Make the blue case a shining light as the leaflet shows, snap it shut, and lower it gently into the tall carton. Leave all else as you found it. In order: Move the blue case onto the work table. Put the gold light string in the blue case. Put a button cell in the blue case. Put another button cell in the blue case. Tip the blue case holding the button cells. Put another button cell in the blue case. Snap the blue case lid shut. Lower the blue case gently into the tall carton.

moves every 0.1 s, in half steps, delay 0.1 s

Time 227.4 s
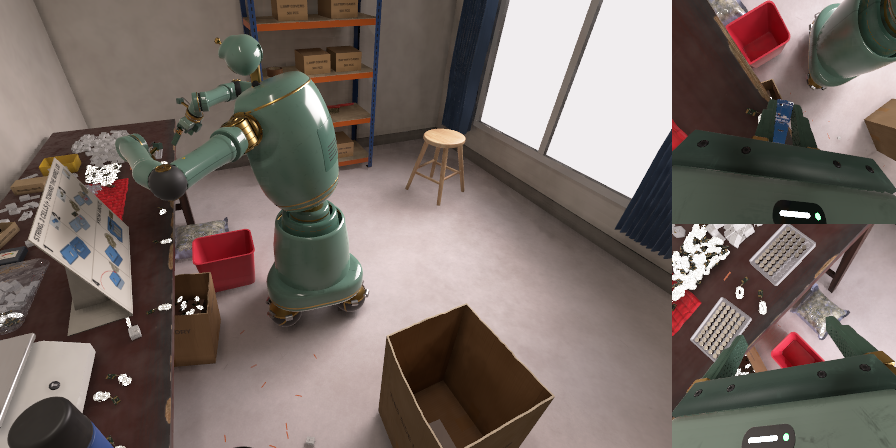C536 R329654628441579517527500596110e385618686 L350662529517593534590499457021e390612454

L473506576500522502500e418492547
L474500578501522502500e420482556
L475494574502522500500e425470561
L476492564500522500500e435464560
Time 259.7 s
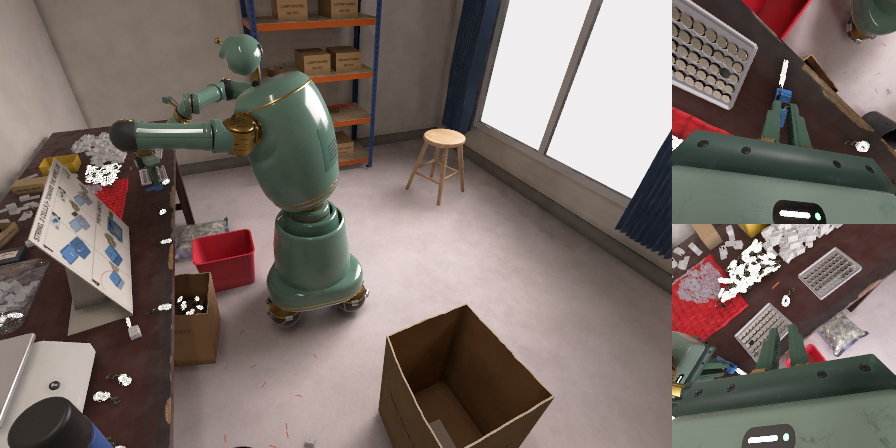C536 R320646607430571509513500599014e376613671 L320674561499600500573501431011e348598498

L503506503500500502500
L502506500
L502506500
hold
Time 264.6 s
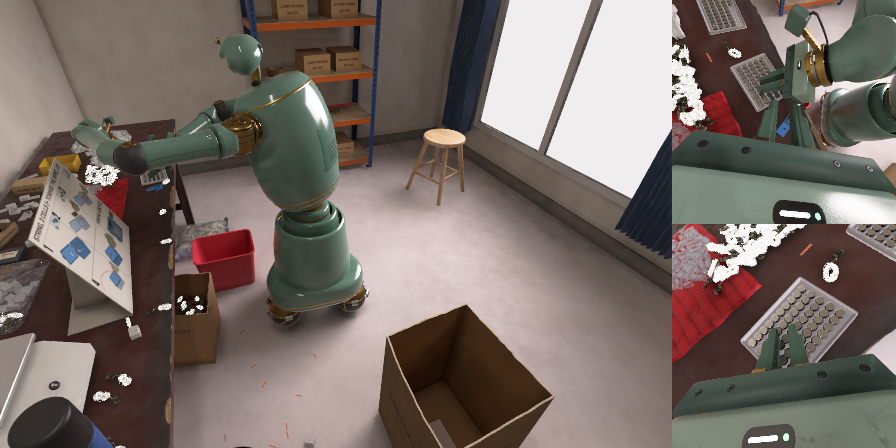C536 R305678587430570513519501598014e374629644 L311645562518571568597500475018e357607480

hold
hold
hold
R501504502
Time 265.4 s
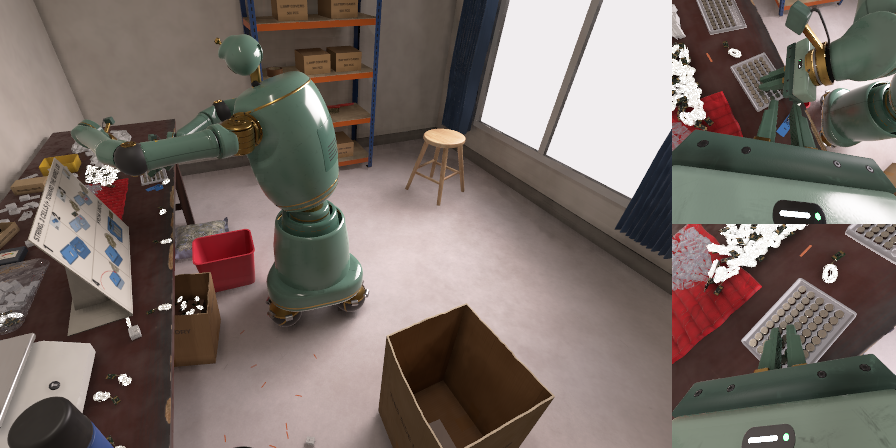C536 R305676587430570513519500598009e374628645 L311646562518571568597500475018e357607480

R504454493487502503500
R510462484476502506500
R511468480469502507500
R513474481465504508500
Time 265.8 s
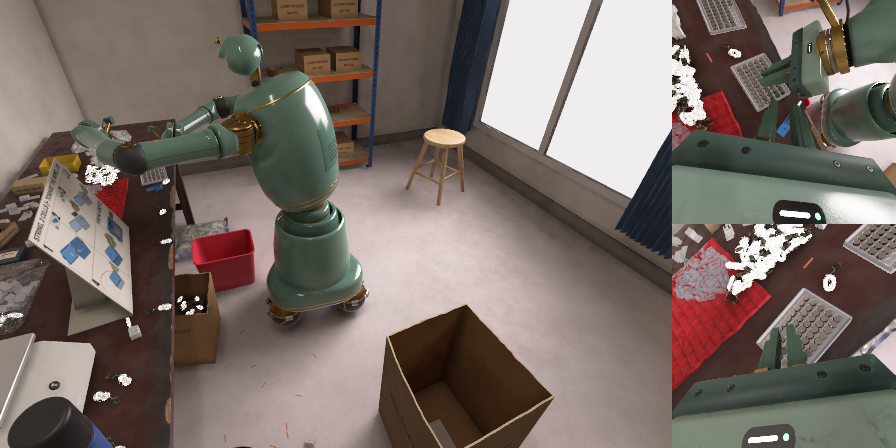C536 R306667585429570507519510598009e373625648 L311646562518571568597500475018e357607480

R514474479463504509500
R514474477463502509500
R512472478463502507500
R514474479463502507500
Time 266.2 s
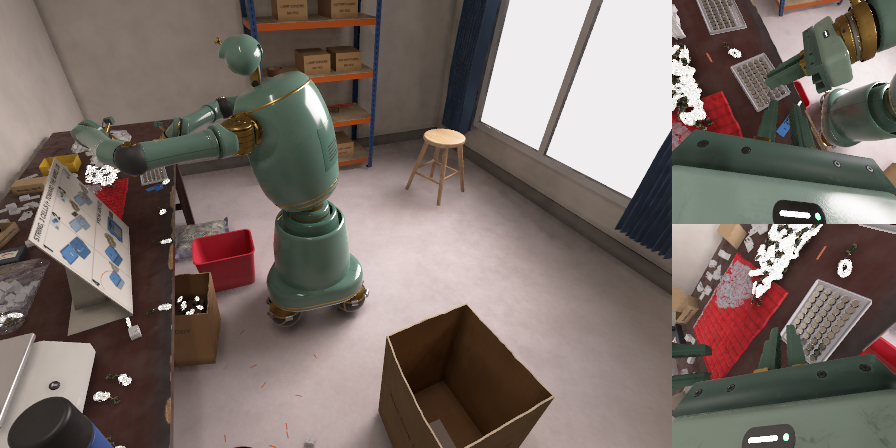C536 R308661581425565490520537591009e374628654 L311645562518571568597500475018e357607480

R514472479463502509500
R514474479463502509500
R511476482469502507500e507516514 L501502502
R510482486476502506500e506512510 L502504507
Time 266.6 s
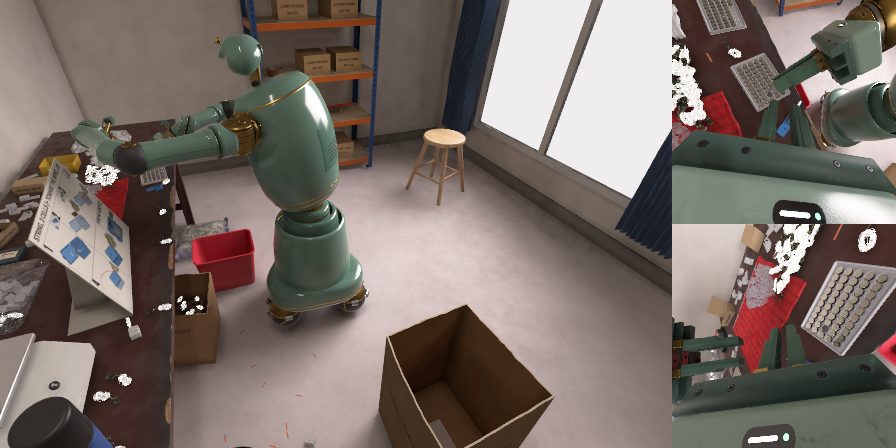C536 R311656576421556474519562576009e376633658 L311645562518571568597500475018e357607480

R506488493486502505500 L502504507
L502504507
hold
R500500500
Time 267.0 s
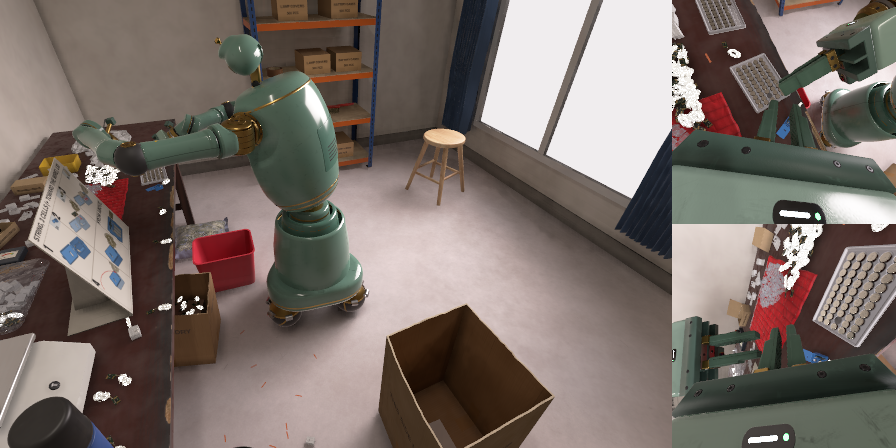C536 R312653574419550469518571568009e377635659 L311647563518571568597500475018e357608480

hold
hold
R502492500500500500504 L502500500
R502486500500500500508 L504502501502498500500
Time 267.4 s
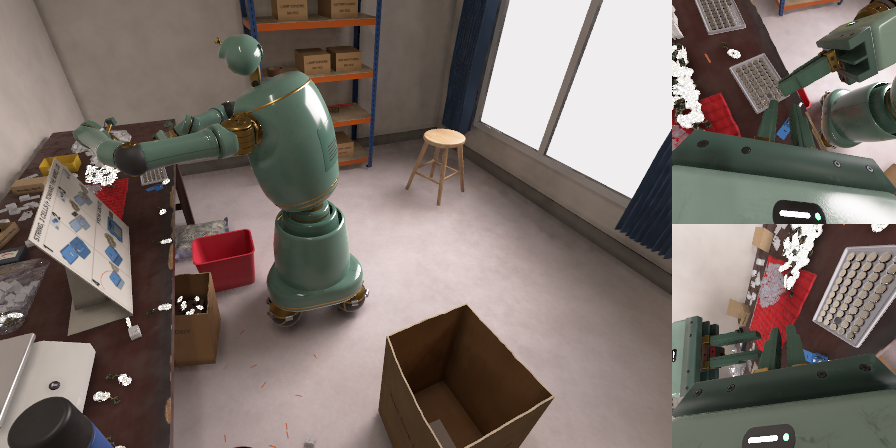C536 R312653574419550469518571568010e377635659 L311647563518571568597500475018e357608480

R502486500
R500488500
R501494504509498498500
R501504511517498496500
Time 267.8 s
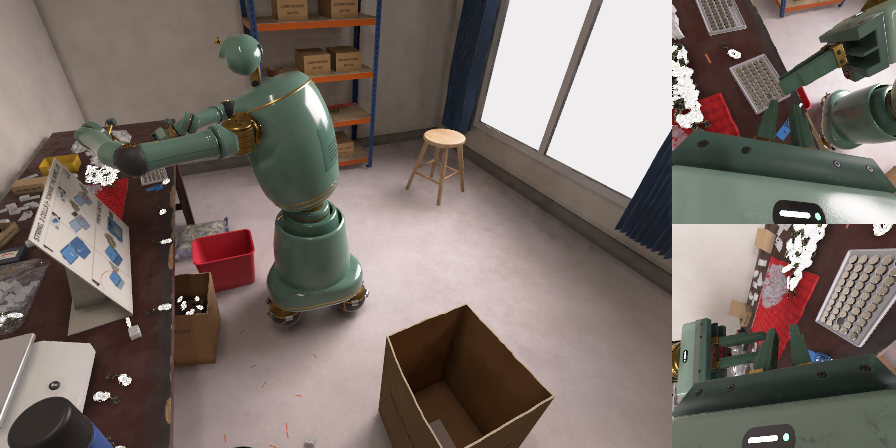C536 R312651574419550469518571568017e377634659 L311647563517570569597500476018e357608480

R501518519526498494500
R502528525533498494500
R501528527535498492500
R501530527537498491500
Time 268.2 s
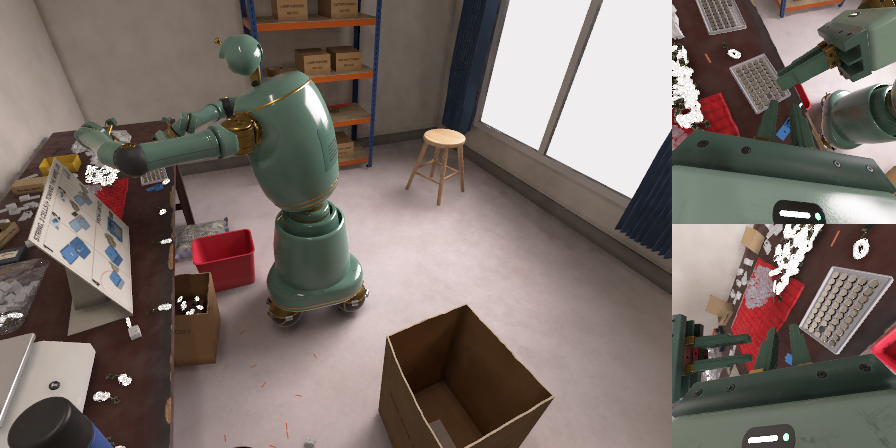C536 R312655579422559480519553582017e375630659 L311647563517570569597500476018e357608480

R502530525537498491500
R503530528537498491500
R503528528537498493500
R501528527537498493497
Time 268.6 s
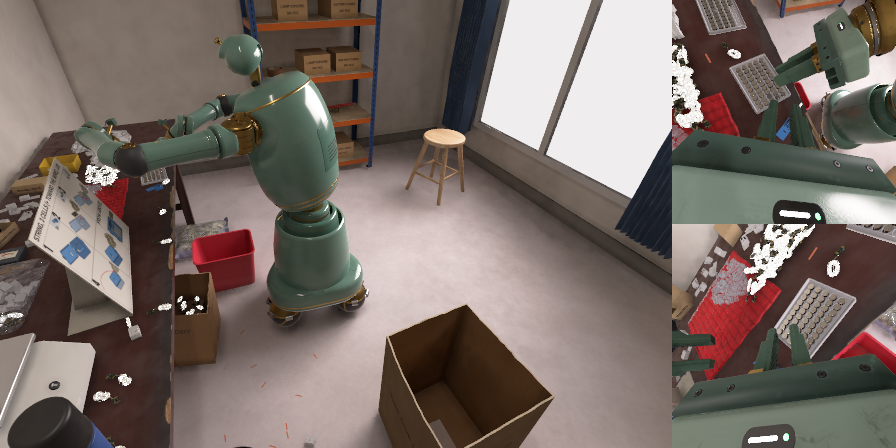C536 R312662585426568496520527594017e374626656 L311647563517570569597500476018e357608480

R502530525535496492500
R500530525531498491500
R498534518520500495500
R496538507511500499500
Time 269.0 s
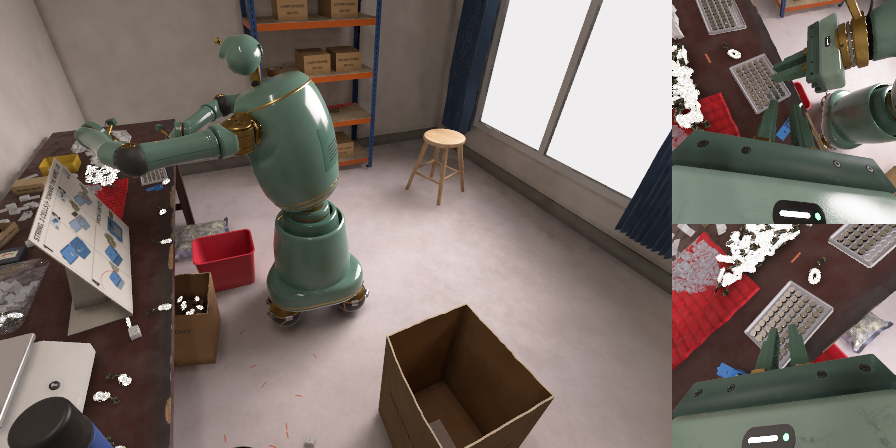C536 R312669590430571512519503598014e373625652 L311647563517570569597500476018e357608480

R497528503
R498514501
hold
hold
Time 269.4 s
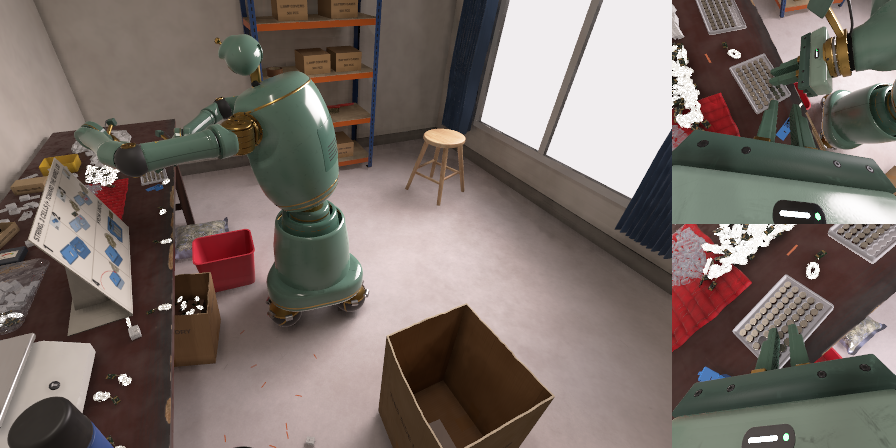C536 R311674591431571514519500598014e374628651 L311647563517570569597500476018e357608480

hold
R483500504
R463504507
R459504506
R466504506
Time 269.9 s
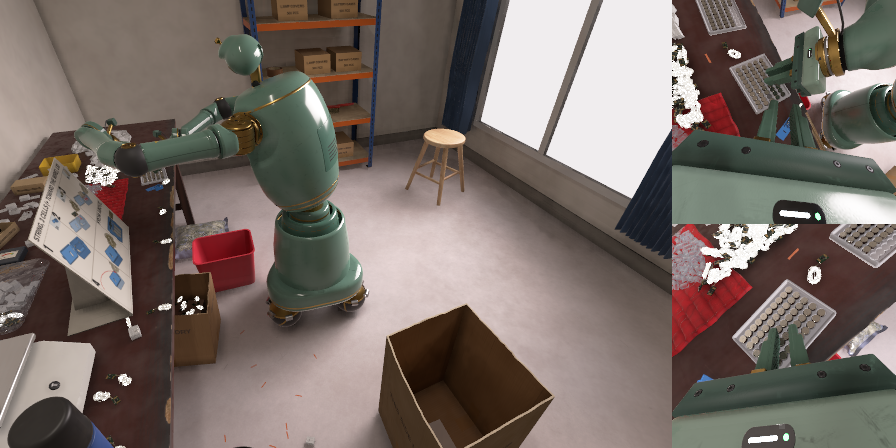C536 R307675592431571514519500598014e374628650 L311647563517570569597500476018e357608480

R478504505
R491506502
R500508500
R502508500
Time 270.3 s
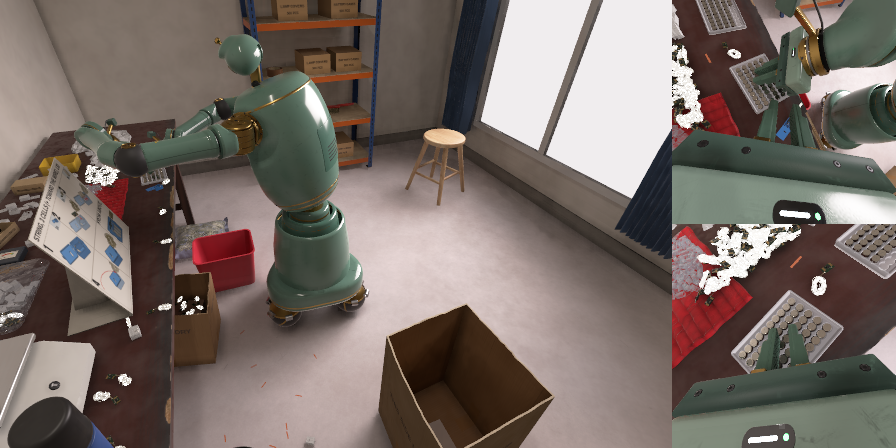C536 R302676593431571514519500598014e374628648 L311647563517570569597500476018e357608480

R502506500
R500504500
hold
hold
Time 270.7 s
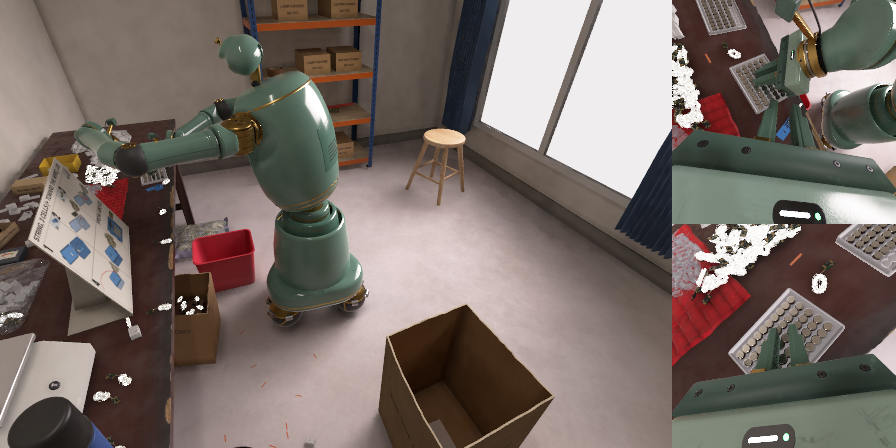C536 R302678593430570514519500598014e374629648 L311647563517570569597500476018e357608480

R502504500498498500495
hold
R502504500500500498500
hold
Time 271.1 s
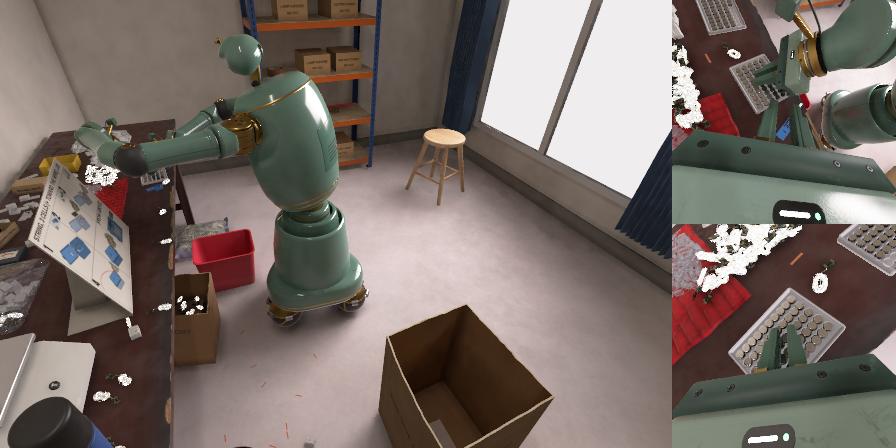C536 R302678593430570512518501598011e374629649 L311647563517570569597500476018e357608480

hold
R500500500500500500497
R500500500500500500506
R502494500
R502484500
R502464499498500500500
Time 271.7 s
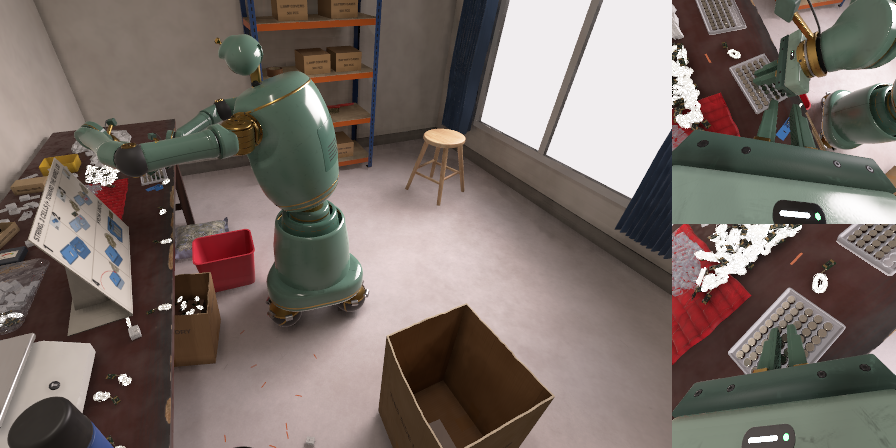C536 R302678593430571513518500598011e374629649 L311647563517570569597500476018e357608480

R503450497496500501500
R507452489487502503500
R511462480476502504500
R515468473469502507500
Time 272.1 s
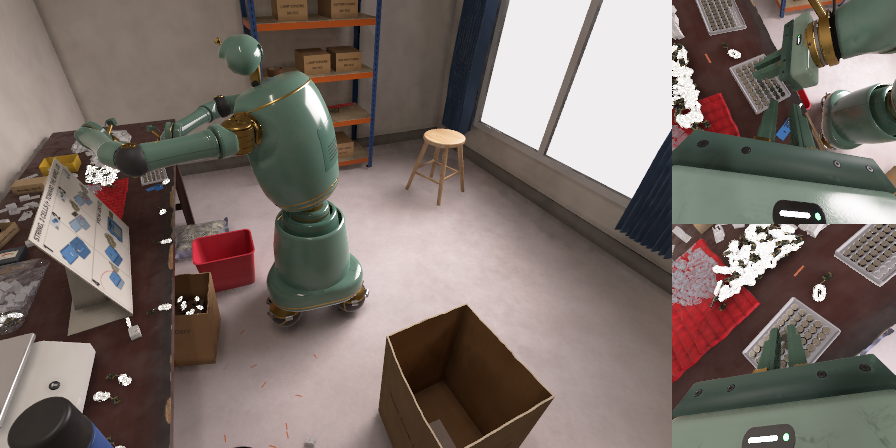C536 R303669591430571510519505598011e373625650 L311647563517570569597500476018e357608480

R518474470465502508500
R519474468463504509500e505508522
R519474468463504509500
R516472469463502509500
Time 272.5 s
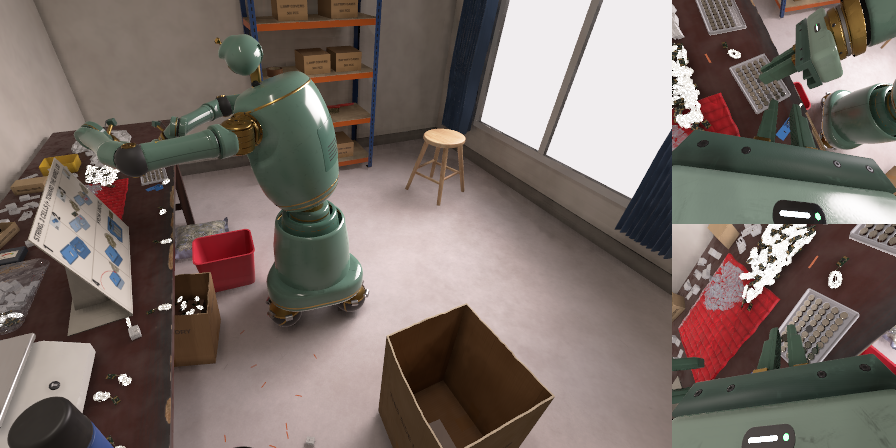C536 R306663585426567494520531593011e374626655 L311647563517570569597500476018e357608480

R518474470463502509500
R518474471463502507500
R518472470465502508500
R515476473469502507500 L500498500
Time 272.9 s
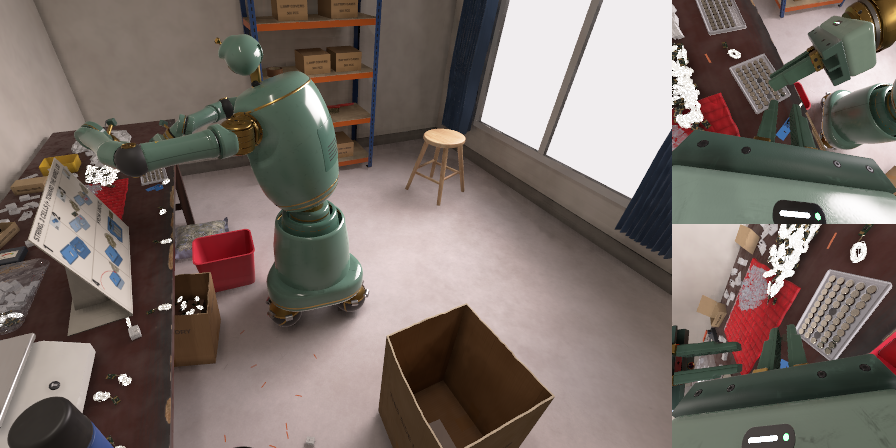C536 R310657578422558478519557580011e376631658 L311647563517570569597500476018e357608480

R511480480476502506500
R506488491486500505500 L500496498
R503496497495500503500 L500496498498500501500
R502500499
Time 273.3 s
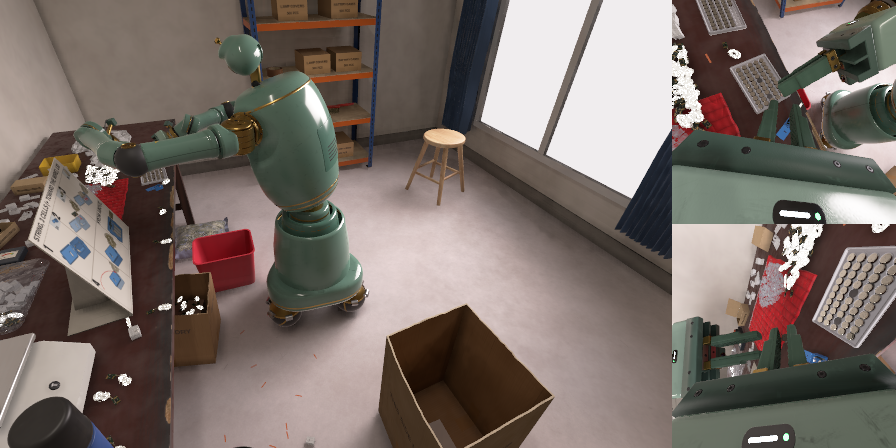C536 R312653574419550469517571569011e377635659 L311647563517570569597500476018e357608480

hold
hold
L505512514
L508526525498498500500
